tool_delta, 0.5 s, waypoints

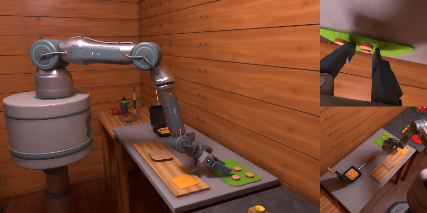R 277 541 1053, 79 55 26, -28 -5 96, 46. Base. Camera 568, 0 24 97, 100 0 0

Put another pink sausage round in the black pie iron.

R502500502500500500478
